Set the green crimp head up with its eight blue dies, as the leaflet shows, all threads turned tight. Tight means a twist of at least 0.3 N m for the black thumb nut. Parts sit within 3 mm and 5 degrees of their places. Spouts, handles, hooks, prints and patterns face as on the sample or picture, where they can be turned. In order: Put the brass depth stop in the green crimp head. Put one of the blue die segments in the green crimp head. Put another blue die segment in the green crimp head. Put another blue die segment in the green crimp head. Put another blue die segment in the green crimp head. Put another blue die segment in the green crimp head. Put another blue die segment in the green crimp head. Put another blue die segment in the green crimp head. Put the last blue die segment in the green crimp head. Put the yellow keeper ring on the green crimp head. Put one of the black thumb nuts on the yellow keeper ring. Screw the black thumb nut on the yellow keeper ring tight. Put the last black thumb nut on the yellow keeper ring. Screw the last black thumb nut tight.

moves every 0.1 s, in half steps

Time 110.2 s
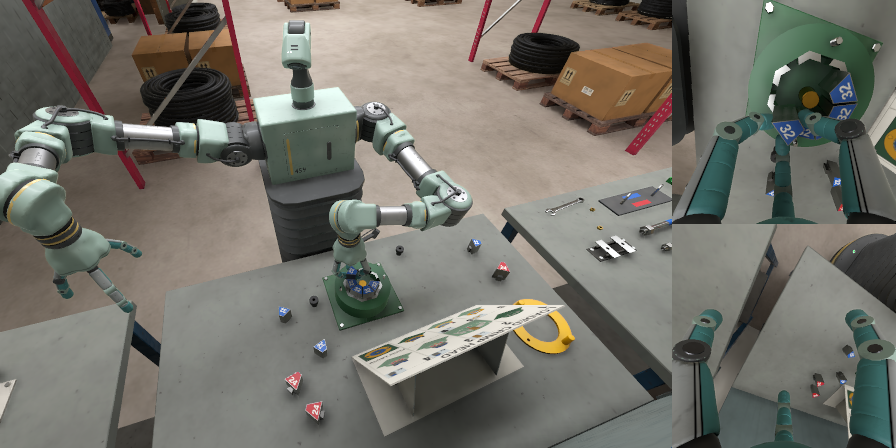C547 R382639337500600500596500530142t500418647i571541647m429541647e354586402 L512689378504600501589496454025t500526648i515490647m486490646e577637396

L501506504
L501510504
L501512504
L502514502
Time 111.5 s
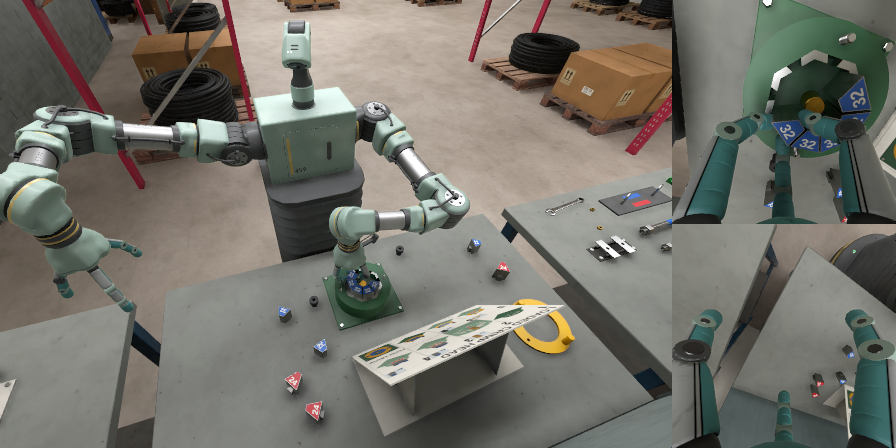C547 R382639337500600500596500530142t500418647i571541647m429541647e354586402 L512695378505600501589496454027t500527648i515489647m486489646e577641397

L502502502t500496499i500501500m499501501
Lt500499500m500501500
L501492504t500501500i501500500m499500500
L501478504t500501500i502500500m498500500
L501452504t500503500i503499500m497499500
L504426503t500503500i504499500m496499500
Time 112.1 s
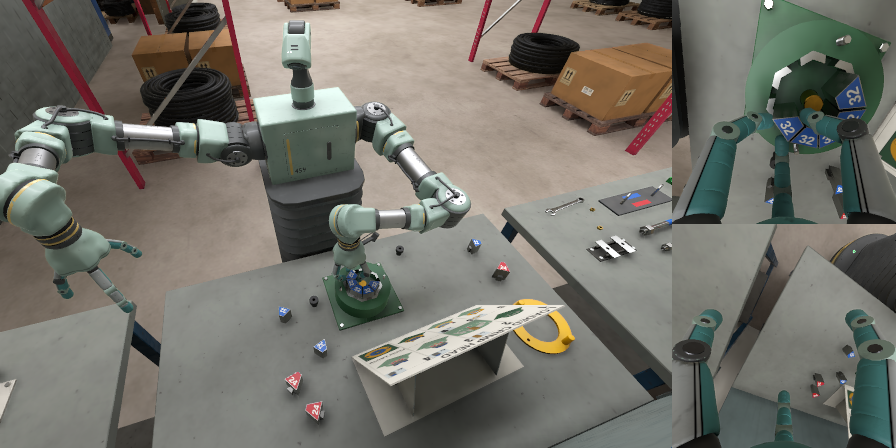C547 R382639337500600500596500530142t500418647i571541647m429541647e354586402 L512693378505600501589496454031t500529648i517488647m484488647e577640397

L513412506t500509498i514494499m486494499
L530412514500496500500t500505499i512495500m487495500
L566426526500490500500t500501499i509496500m491496500
L605446540500486502500m496499501
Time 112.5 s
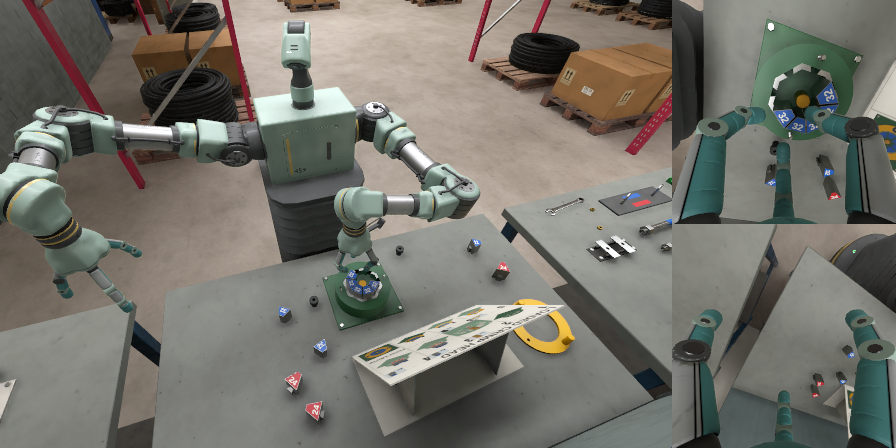C547 R382639337500600500596500530142t500418647i571541647m429541647e354586402 L517679380505600501590496457051t500535647i529484647m472483646e580631397

L639466550500480502500
L662484558498478502500
L671500564500476502500
L675512567500476502500
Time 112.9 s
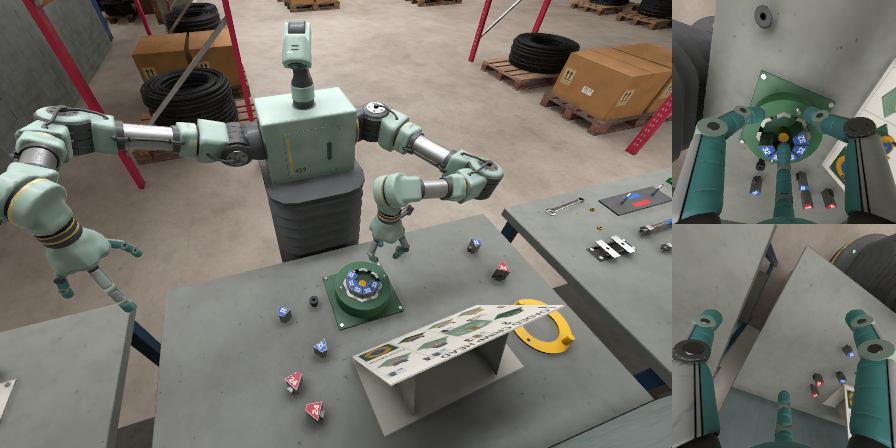C547 R382639337500600500595500530142t500418647i571541647m429541647e354586402 L540677387503600500594497467051t500534647i529483647m471483647e599629413

L675522567500474502500
L673526564500474502500
L673530564500474500500
L675532565500476500500
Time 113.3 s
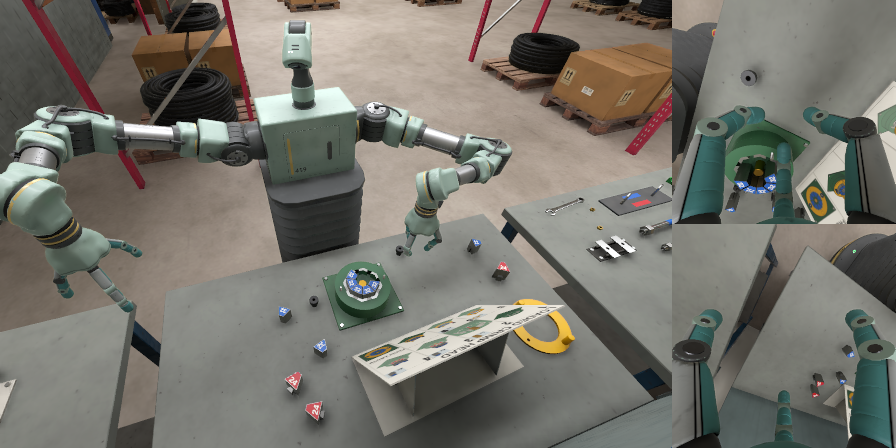C547 R382639337500600500596500530142t500418647i571541647m429541647e354586402 L566681397502600500598498480051t500534647i529483647m471483647e616629439

L675534565500476500500
L675534565498474502500
L675534565498474502500
L675532565498474502500
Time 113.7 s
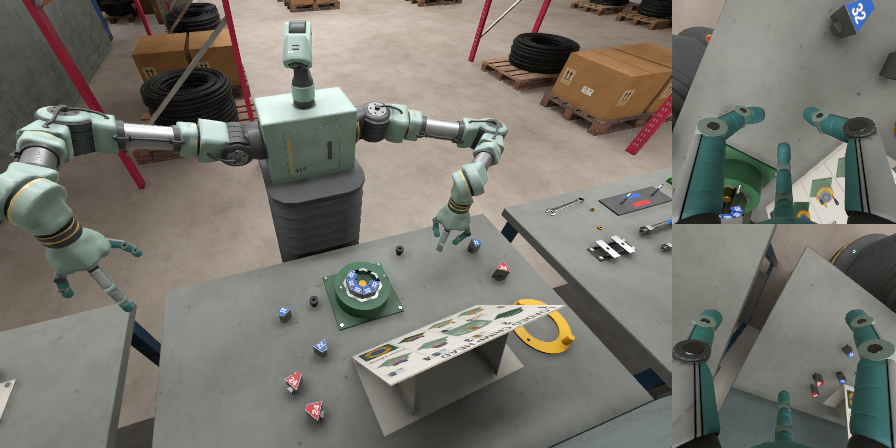C547 R382639337500600500596500530142t500418647i571541647m429541647e354586402 L592687406500600500600500493051t500534647i529483647m471483647e623628466

L671532564500476500500
L664530561500476500500
L635524551500480500500
L603518539500484500500
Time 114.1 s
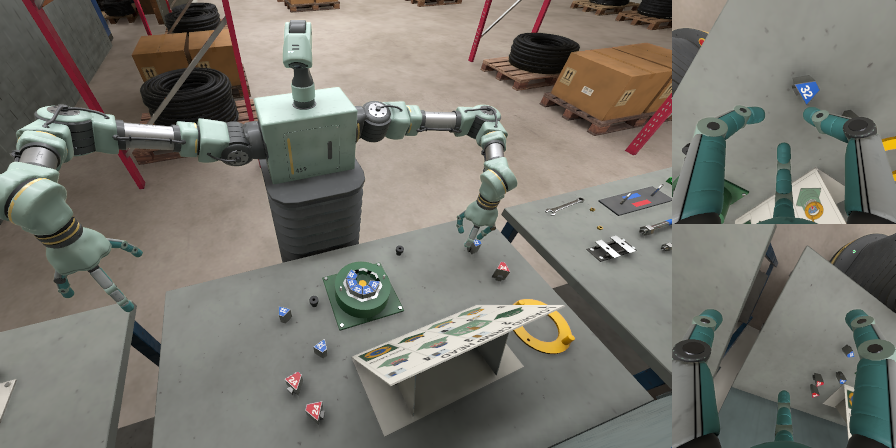C547 R382639337500600500596500530142t500418647i571541647m429541647e354586402 L616691414500600500600500504051t500534647i529483647m471483647e623625483

L562510526
L532504514
hold
hold
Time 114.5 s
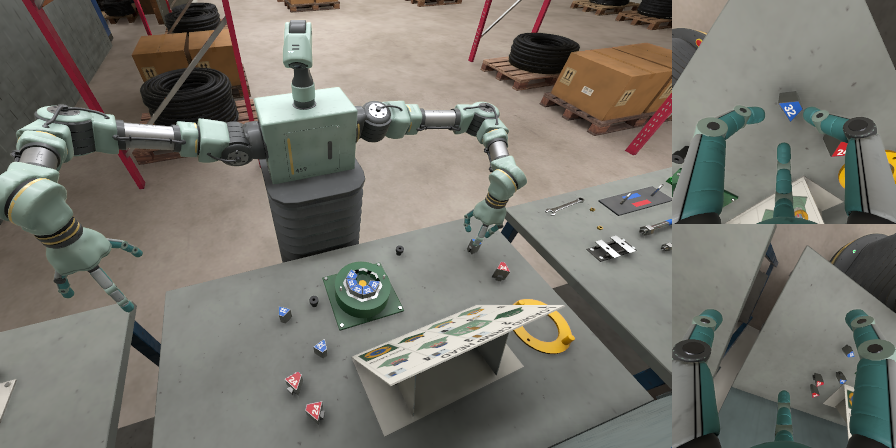C547 R382639337500600500596500530142t500418647i571541647m429541647e354586402 L621692416500600500600500507051t500534647i529483647m471483647e623625486

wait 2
Lt500508499i488507500m512507500
hold
Lt500507500i488507500m512507500
Lt500502500i493504499m507504499
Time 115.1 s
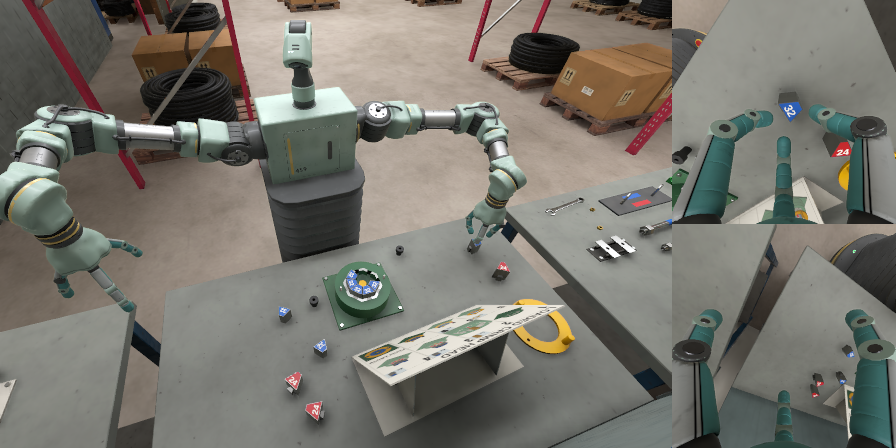C547 R382639337500600500596500530142t500418647i571541647m429541647e354586402 L622692416500600500600500507040t500541646i519489647m481489647e623625486

hold
hold
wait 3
L498506502
L496518501
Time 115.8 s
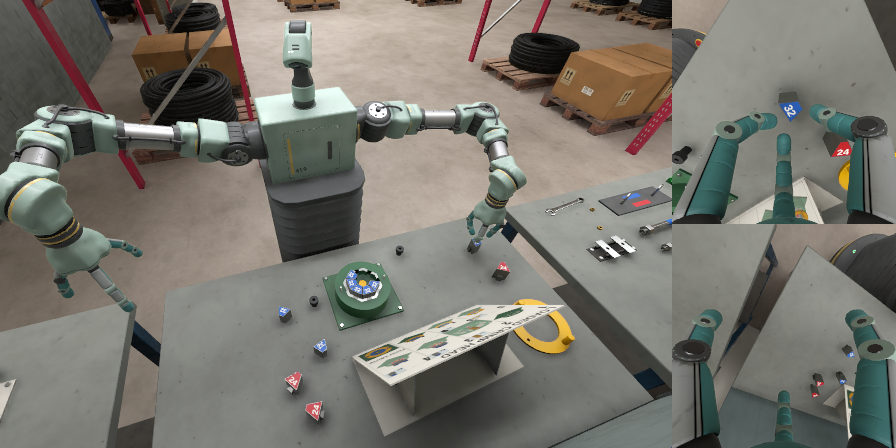C547 R382639337500600500596500530142t500418647i571541647m429541647e354586402 L621692416500600500600500507035t500541646i515491646m485491647e623625486

L496534501
L496546501
L500550502
L502546502
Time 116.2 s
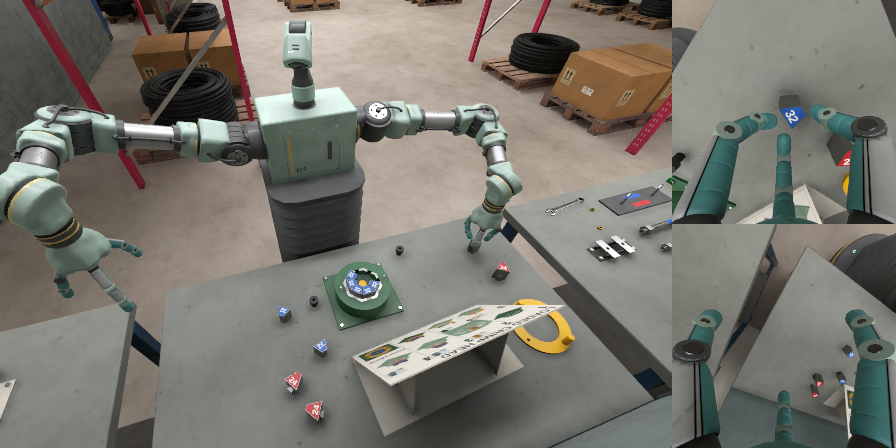C547 R382639337500600500596500530142t500418647i571541647m429541647e354586402 L621699416500600501600500507035t500541646i515491646m485491647e623626485

L502536502
L502524502
hold
hold
